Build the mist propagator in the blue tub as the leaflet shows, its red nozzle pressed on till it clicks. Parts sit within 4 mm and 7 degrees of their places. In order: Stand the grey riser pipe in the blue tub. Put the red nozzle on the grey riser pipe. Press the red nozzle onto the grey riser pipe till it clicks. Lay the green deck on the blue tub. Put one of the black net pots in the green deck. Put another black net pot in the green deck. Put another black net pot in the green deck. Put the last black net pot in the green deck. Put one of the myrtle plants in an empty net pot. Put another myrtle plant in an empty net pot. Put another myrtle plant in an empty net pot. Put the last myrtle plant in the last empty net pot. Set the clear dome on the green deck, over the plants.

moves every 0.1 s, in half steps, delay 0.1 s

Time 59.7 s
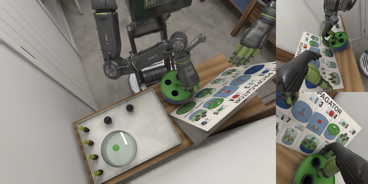C567 R545671327500600500544500410047t515516624i524578626m507578625r490540566l479539559e464654346 L596649352500600500563501578096t515512623i521394624m504394625r487393622l472396602e648611435

R417498480
R403508475
R398514476
R398516476
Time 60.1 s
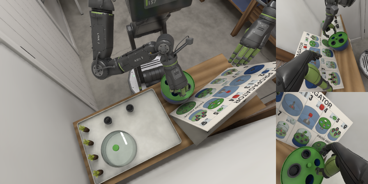C567 R530670323500600500544500410047t515516624i524578626m507578625r490540566l479539559e448653347 L596649352500600500563501578096t515512623i521394624m504394625r487393622l472396602e648611435

R400518475
R400518475e393464536
R400520475e398456540
R400522475500502500500e403452545
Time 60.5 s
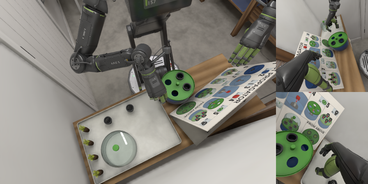C567 R508674317500600500544500410047t515516624i524578626m507578625r490540566l479539559e425648354 L596649352500600500563501578096t515512623i521394624m504394625r487393622l472396602e648611435

R400524475e412446547
R404526477
R411526477
R423524482
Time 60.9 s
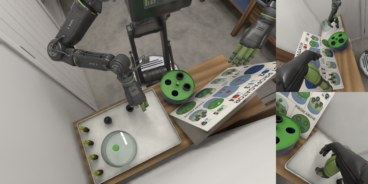C567 R487679312500600500543500410047t515516624i524578626m507578625r490540566l479539559e405636364 L596649352500600500563501578096t515512623i521394624m504394625r487393622l472396602e648611435

R445518487
R471514495
R487508498
hold
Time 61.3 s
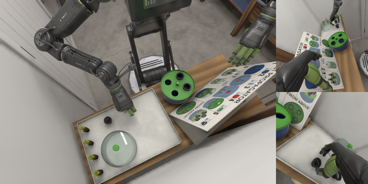C567 R475684309500600500543500410047t515516624i524578626m507578625r490540566l479539559e398629369 L596649352500600500563500578096t515512623i521394624m504394625r487393622l472396602e648611435

hold
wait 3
R501498502
R502498503
hold
